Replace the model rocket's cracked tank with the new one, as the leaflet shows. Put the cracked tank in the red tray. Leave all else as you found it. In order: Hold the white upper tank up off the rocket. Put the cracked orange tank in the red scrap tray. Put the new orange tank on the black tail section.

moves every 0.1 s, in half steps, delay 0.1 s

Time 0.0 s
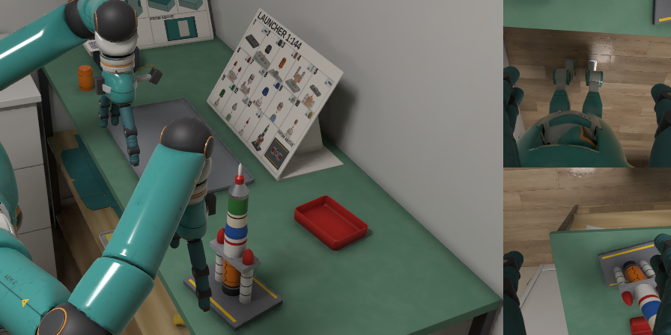C534 R483689458499600499455500589126t500425646i512574647m488574647e455664399 L447678537500600501545501411126t500575645i512426647m488426647e421644602

hold
E509499
E531497
E562493
E595489
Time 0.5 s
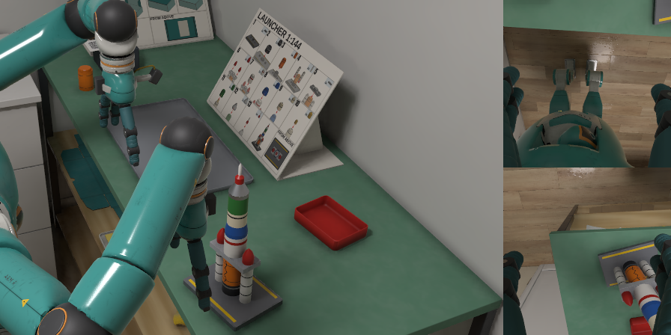C534 R483689458499600499455500589126t500425646i512574647m488574647e455664399 L447678537500600501545501411126t500575645i512426647m488426647e421644602

E622486
E640484
E645484
E637485
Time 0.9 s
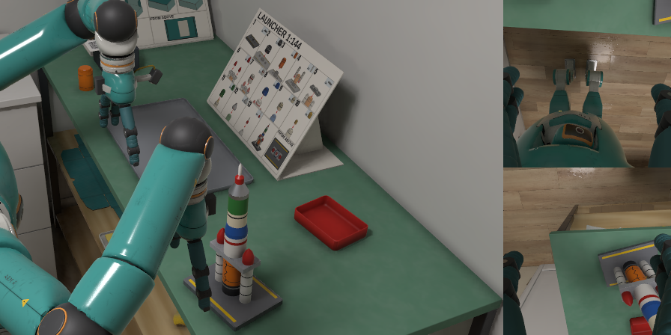C534 R483689458499600499455500589126t500425646i512574647m488574647e455664399 L447678537500600501545501411126t500575645i512426647m488426647e421644602

E617487
E586490
E551494
hold
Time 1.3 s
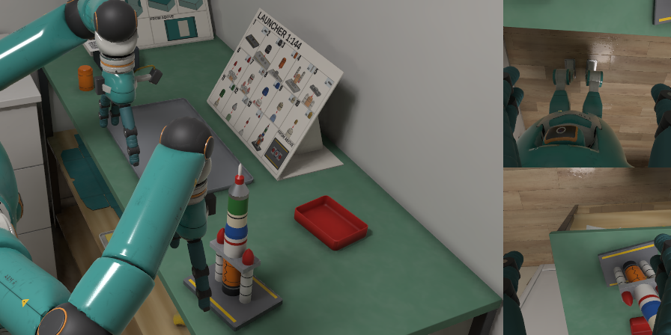C534 R483689458499600499455500589126t500425646i512574647m488574647e455664399 L447678537500600501545501411126t500575645i512426647m488426647e421644602

hold
hold
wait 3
B501499500
B509494500
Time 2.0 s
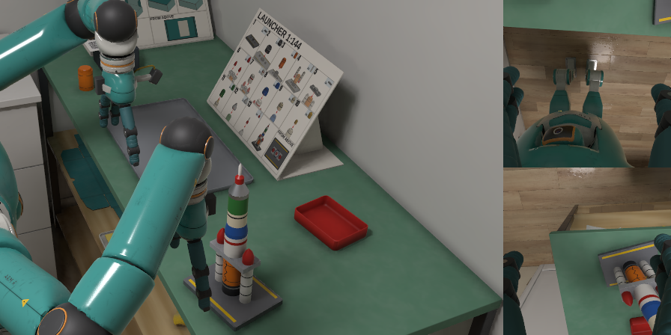C534 R483689458499600499455500589126t500425646i512574647m488574647e455664399 L447678537500600501545501411126t500575645i512426647m488426647e421644602

B522487500
B535479500
B541475500
B540476500
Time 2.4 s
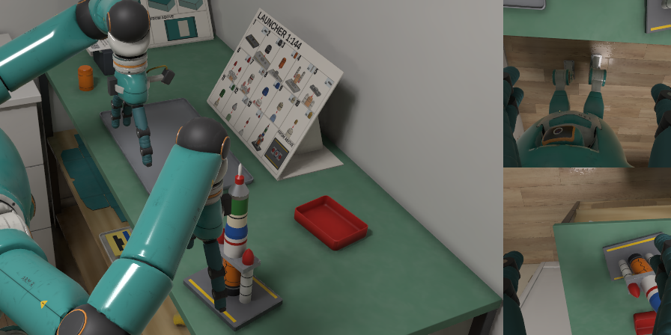C534 R492689457500600499455501589126t500425646i512574647m488574647e465664398 L456678536500600501545500411126t500575645i512426647m488426647e431644601

B531481500
B517490500
hold
hold
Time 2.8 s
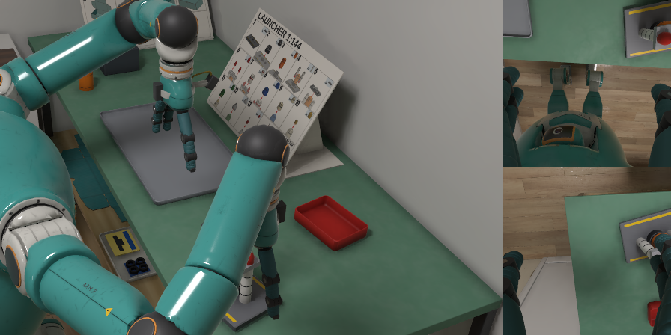C534 R510689456499600499455500589126t500425646i512574647m488574647e481664397 L474678535499600501545501411126t500575645i512426647m488426647e447644600

hold
hold
hold
hold
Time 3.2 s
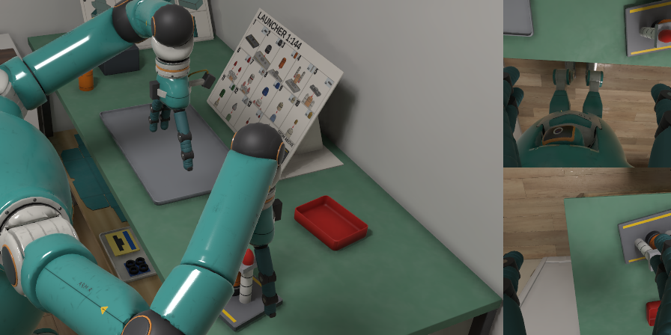C534 R508689456499600499455500589126t500425646i512574647m488574647e480664397 L472678535500600501545501411126t500575645i512426647m488426647e446644600

hold
hold
R502504501502504504500
R502512504509514514500
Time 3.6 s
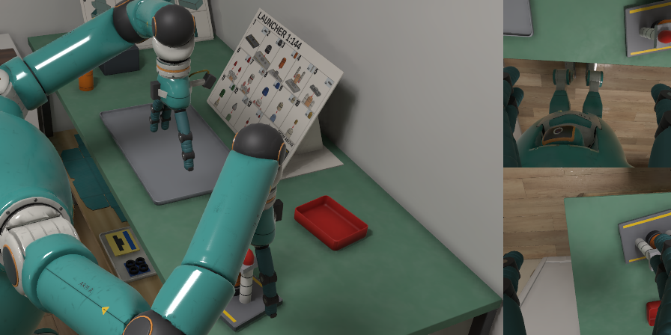C534 R508689456499600499455500589126t500425646i512574647m488574647e480664397 L472678535500600501545501411126t500575645i512426647m488426647e446644600

R502522510519526524500e504528495
R505530515524536537500e511542499
R509534523529546549500e513556498
R514538530531554562500e517560504
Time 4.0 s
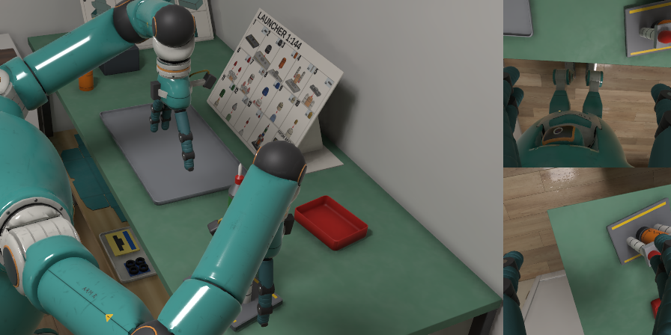C534 R508693459483598512473484595126t500425646i512574647m488574647e481669396 L472678535500600501545501411126t500575645i512426647m488426647e446644600

R518538537529558570500e518566507 Le500500500
R523538541525560578500e516576512
R529534546521556579500e521568518
R533536547516550580500e520566523
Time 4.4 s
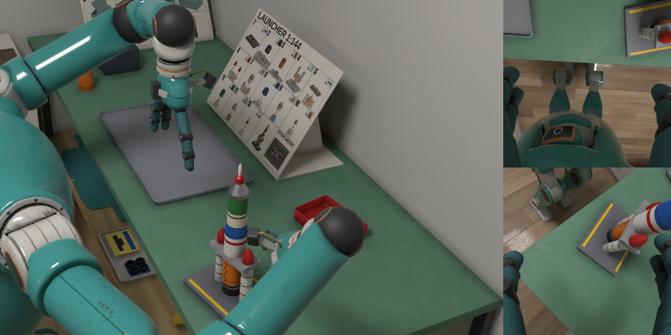C534 R511700467451574545528464589126t500425646i512574647m488574647e485683398 L472678535500600501545501411126t500575645i512426647m488426647e446644600

R536534544511544576500e516566524
R536526541508536568500e513552525
R529526533504526554500e513540522
R522520524501516538500e510524516
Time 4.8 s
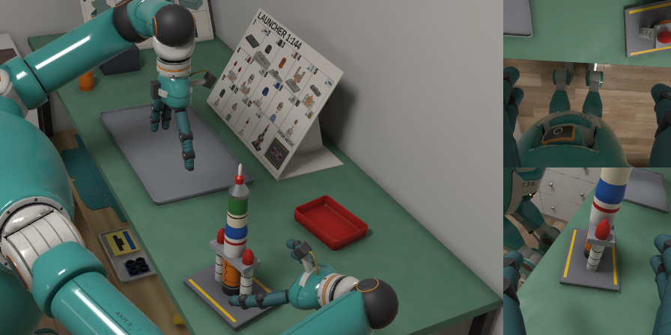C534 R518706477438537569570486570126t500425646i512574647m488574647e489697403 L472678535500600501545501411126t500575645i512426647m488426647e446644600

R512512513502510523500
hold
R500502500
hold
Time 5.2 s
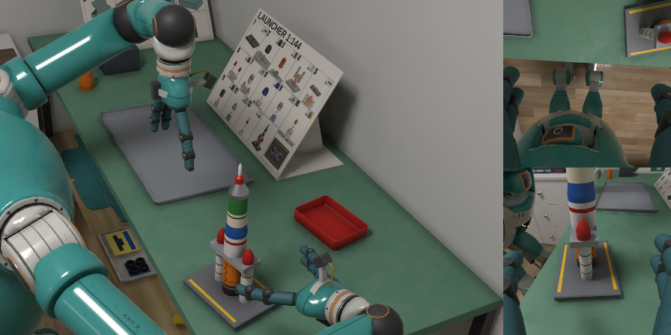C534 R521709481438524575577500564126t500425646i512574647m488574647e490701405 L472678535500600501545501411126t500575645i512426647m488426647e446644600

hold
R491502511t500508500i500492500m500492500 L507506501500508494500t500492500i500509500m500509500e493492505
R479506521t500512500i500488500m500488500 L514512502499518489500t500488500i500512500m500512500e487486512
R467510532500498500500t500511500i500489500m500489500 L520520504499530483500t500489500i500511500m500511500e481484518
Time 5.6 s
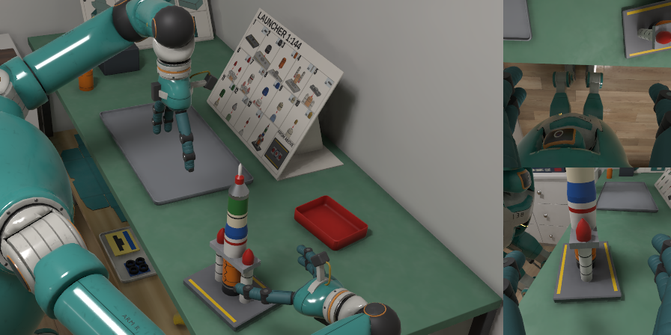C534 R520709482438524575577500564122t500430646i512569647m488569647e490701405 L473679535502600500541499409122t500570646i512432647m488432647e446644600

R459512541t500508499i500490499m500490499e491524498 L527528505498540477500t500491500i500511500m500511500e483496525
R457512547t500507500i500489500m500489500e490538502 L536534507497548473500t500493500i500511500m500511500e490520533
R459508547t500506500i500489500m500489500 L540536508496552470500t500494500i500511500m500511500
R466506542t500506500i500488500m500488500 L542538510498554469500t500494500i500511500m500511500
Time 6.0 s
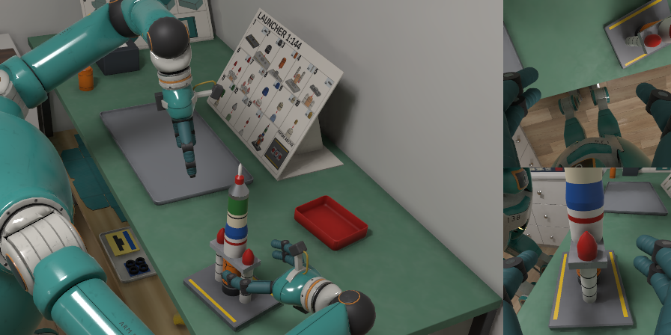C534 R511712491437524574576500565096t500441646i512554647m488554647e488705405 L480685536518598495510493401096t500558646i512446647m488446647e443644606

R470504538t500507500i500489500m500489500 L542538510496554468500t500494500i500511500m500511500
R476502527t500508500i500489500m500489500 L542540510496554468500t500493500i500511500m500511500
R483500520t500508500i500488500m500488500 L542540510496554468500t500492500i500510500m500510500
R491500511t500509500i500495500m500495500 L537534509498550472500t500491500i500505500m500505500
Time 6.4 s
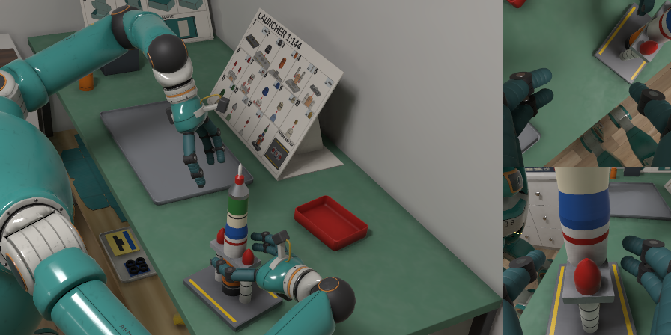C534 R505712498437524574576500565074t500450646i512541647m488541647e487708405 L490694538536591482469493405075t500551646i512459647m488459647e441655615

Rt500509500i500495500m500495500 L533530508500542476500t500491500i500504500m500504500
Rt500509500 L524522505497530482500t500491500
Rt500499500i500499500m500499500 L515514505498520487500t500500499i500504499m500504499
Rt500507499i500493499m500493499 L506506502t500491498i500510498m500510498
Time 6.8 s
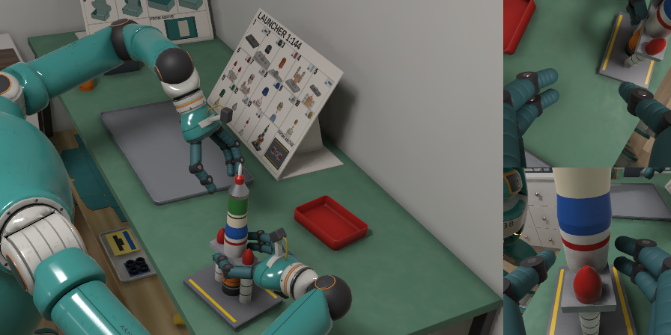C534 R504712499437524574576500565058t500460646i512535647m488535647e487708405 L496699539543585469443499418060t500540646i512464647m488464647e438665622

Rt500504500i500499500m500499500 Lt500497500i500502500m500502500
Rt500505500 L501502498500500500500t500489499i500505500m500505500
Lt500501501i500495501m500495501
Rt500504500i500495500m500495500 L500500500t500502500
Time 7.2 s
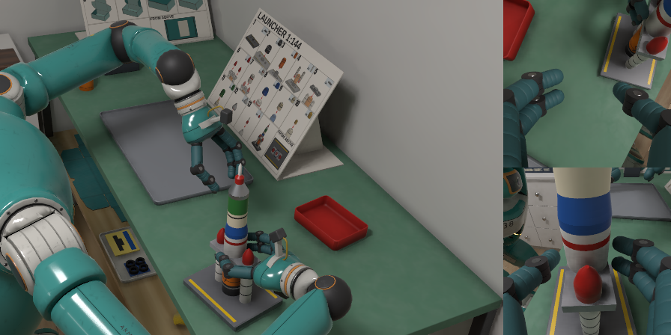C534 R504712499437524574576500565052t500464646i512533647m488533647e487708405 L497700539544584468441500419047t500533645i512469646m488469646e437667623

Rt500505500
Rt500505500i500495500m500495500
Rt500505500i500495500m500495500
Rt500506500i500495500m500495500
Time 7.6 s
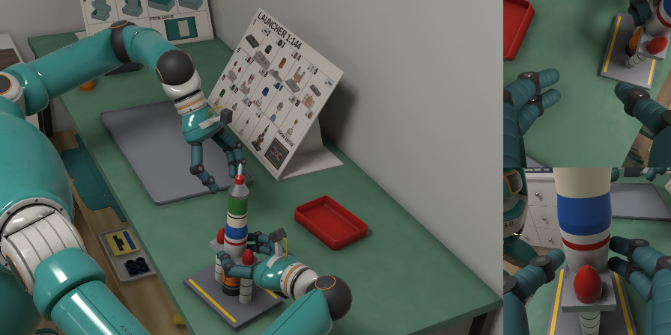C534 R504712499437524574576500565042t500469646i512528647m488528647e487708405 L497700539544584468441500419055t500537645i512465647m488465647e437667623

Rt500506500i500495500m500494500
Rt500503499i500497499m500498499
Rt500508497i500494498m500494498
Rt500513496i500490497m500491497
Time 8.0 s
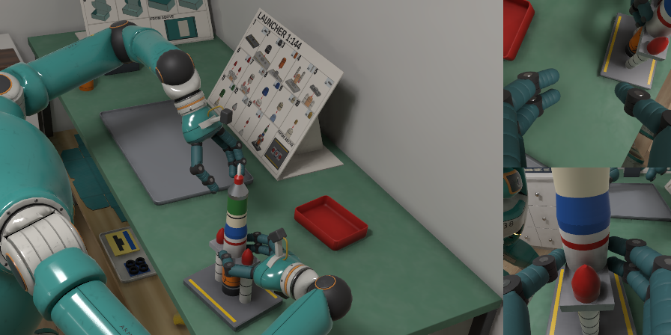C534 R504712499437524574576500565038t500471646i512527647m488526647e487708405 L497700539544584468441500419055t500537645i512465647m488465647e437667623

Rt500514496i500490497m500490497
Rt500514496i500489497m500490497
R500492500
R500484500
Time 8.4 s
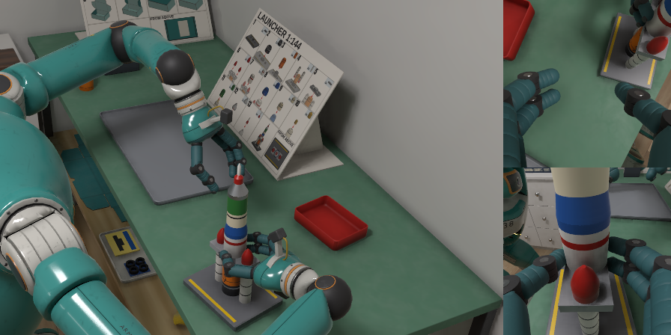C534 R504712499437524574576500565036t500472645i512526646m488525646e487708405 L497700539544584468441500419055t500537645i512465647m488465647e437667623

R500478500m500490498
R500480500e503502505
R500488500
hold
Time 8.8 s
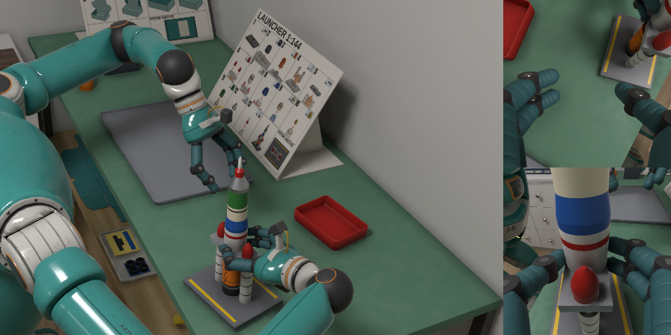C534 R504708499437524574576500565036t500472645i512526646m488525646e488708405 L497699539544584468441500419055t500537645i512465647m488465647e437667623

hold
hold
R511494496
R525488493
R539484486500506500500
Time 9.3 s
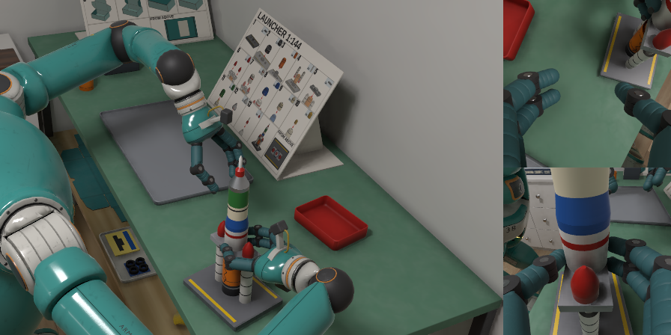C534 R505708499437524574576500565036t500472645i512526646m488525646e488708406 L497700539544584468441500419055t500537645i512465647m488465647e437667623

R547484482500512500500e505500504 L501500498
R551490481500520500500e497508500 L502500483
R552496479500524500500e490508494 L505500464
R558498476499530502500 L508502438
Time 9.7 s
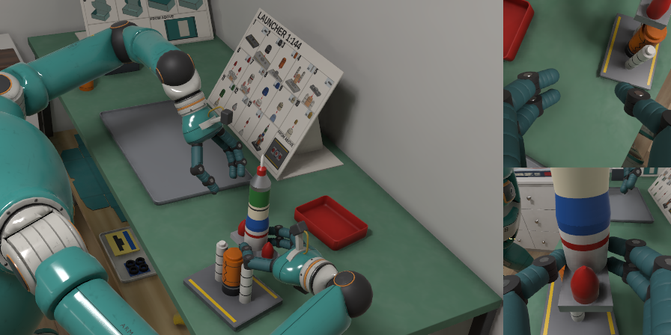C534 R515705496444524579582500558036t500472645i512526646m488525646e489708407 L497700538544584468441500419055t500537645i512465647m488465647e438667622

R563500476500534500500 L511504417
R565500474500536500500 L513502405
R563498476500534500500 L513502403e549484418
R555498479500530500500 L513502405e542484415
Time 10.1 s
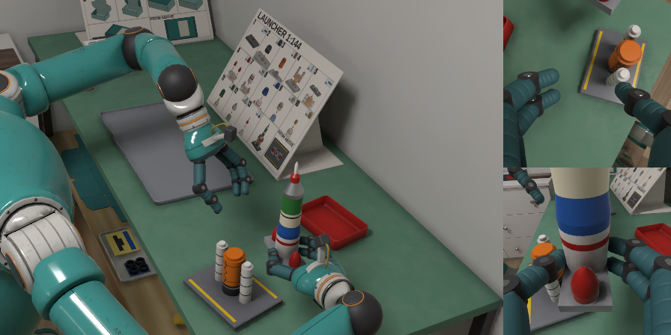C534 R529705491464525590593500537036t500472645i512526646m488525646e486707403 L499700522544584468441500419055t500537645i512465647m488465647e448665609

R543498484500524500500 L511502414e533488425
R530500489500518500500 L508502436
R519498493500512500500 L504500459
L503500481
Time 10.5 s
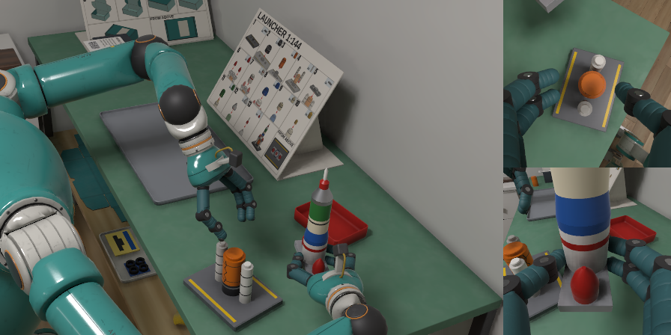C534 R539705488481525595598500519036t500472645i512526646m488525646e484706401 L502701504544584468441500419055t500537645i512465647m488465647e455662593

R501500498
R500500500
hold
L500502500
L500516500
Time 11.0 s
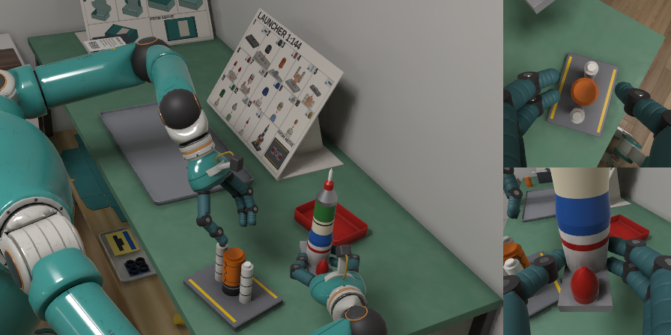C534 R540705487483525595599500517036t500472645i512526646m488525646e483706401 L502701501544584468441500419055t500537645i512465647m488465647e456662591

L500532503
L500546503
L502552501499498502500
L500556500
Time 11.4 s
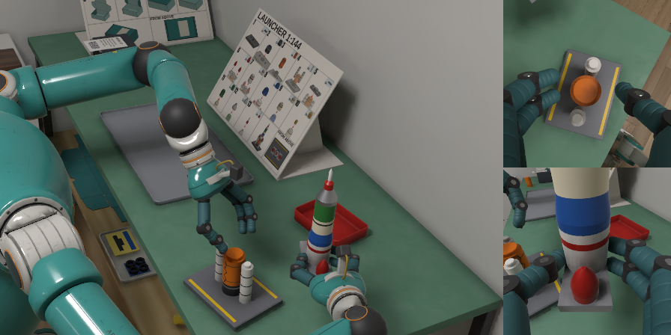C534 R540705487483525595599500517036t500472645i512526646m488525646e483706401 L502707502544584468441500419055t500537645i512465647m488465647e457666592

L500552500500500500500t500497500i500503500m500503500
L500542500
L500530500
L500516500t500497500i500503500m500503500
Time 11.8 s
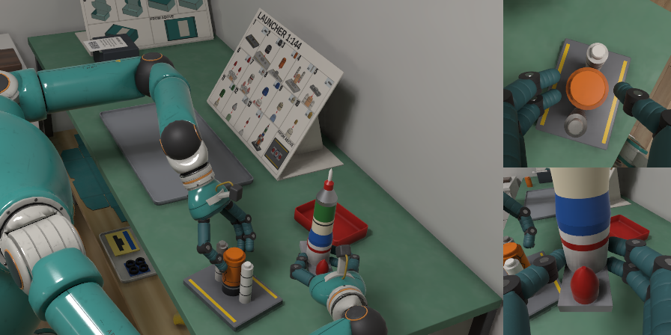C534 R540705487483525595599500517036t500472645i512526646m488525646e483706401 L502717502544584468442500419052t500535645i512466647m488466647e457672592

L500506500t500499500i500501500m500501500
hold
Lt500496500i500505500m500505500
Lt500495500
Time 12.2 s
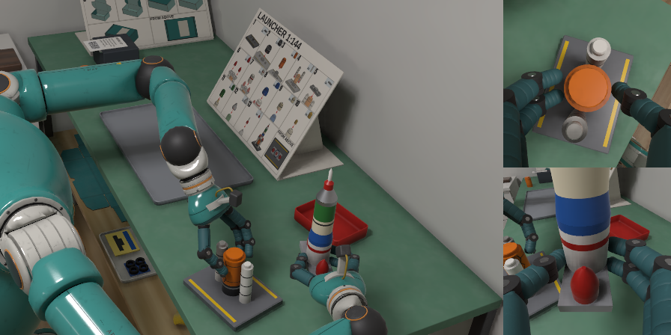C534 R540705487483525595599500517036t500472645i512526646m488525646e483706401 L502720501544584468442500419048t500533645i512468647m488468647e457673592

Lt500495500i500505500m500505500
Lt500495500i500505500m500505500
Lt500495500i500505500m500505500
Lt500501500i500506500m500501500
Lt500497499i500503499m500503499
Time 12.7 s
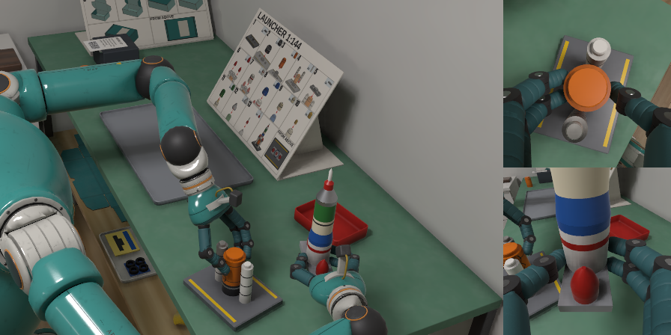C534 R540705487483525595599500517036t500472645i512526646m488525646e483706401 L502720502544584468442500419037t500528646i512474647m488474647e457673592

Lt500492498i500504498m500506498
Lt500488497i500506498m500507498
hold
Lt500489497i500507498m500508498
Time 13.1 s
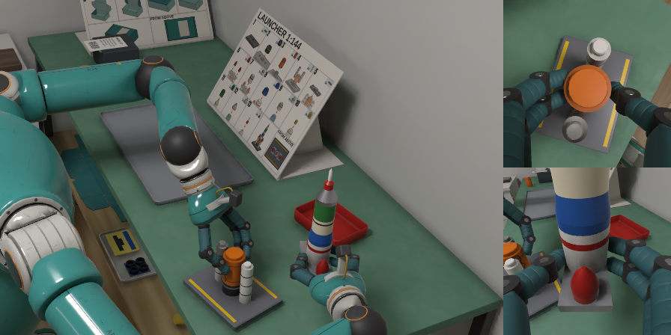C534 R540705487483525595599500517036t500472645i512526646m488525646e483706401 L502720502544584468442500419035t500527645i512475647m488475647e457673592

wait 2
L500486500
L498468499
L498444499
L500428500
